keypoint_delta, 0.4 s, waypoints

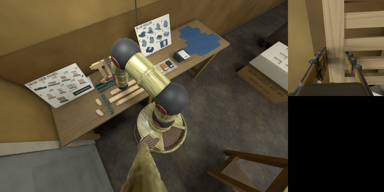R -314 658 608, -54 -1 84, -1 100 0, 45. Base. Camera 955, 0 92 39, 100 0 0

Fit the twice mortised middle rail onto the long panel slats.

R500500500500485499500517499 B500500500
